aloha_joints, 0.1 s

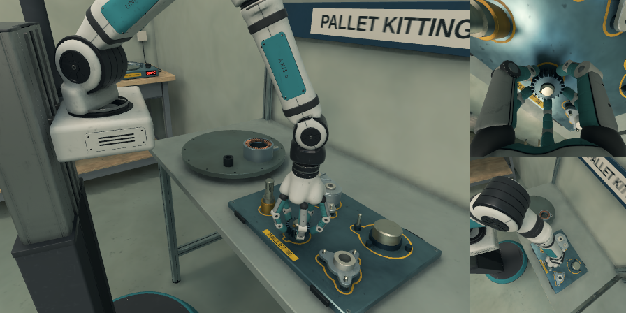R joints 32 44 110 0 26 48, 471 -259 11, 0 1 -100, 16 -99 -1, 56, tips 0 -36 147, 35 -11 147, 21 29 146, -22 29 147, -35 -12 147. Torso joints 806. Base. Camera 110 -765 497, 32 84 -44, 94 -35 0
[0.565, 0.771, 1.916, 0.006, 0.460, 0.842, 0.36, 0.000, -0.036, 0.147, 0.035, -0.011, 0.147, 0.021, 0.029, 0.146, -0.022, 0.029, 0.147, -0.035, -0.012, 0.147, 0.806, 0.000, 0.000, 0.000]

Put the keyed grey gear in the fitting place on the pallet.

[0.564, 0.734, 1.931, 0.006, 0.482, 0.843, 0.40, 0.000, -0.041, 0.147, 0.040, -0.013, 0.147, 0.024, 0.033, 0.147, -0.024, 0.034, 0.147, -0.039, -0.013, 0.147, 0.806, 0.000, 0.000, 0.000]
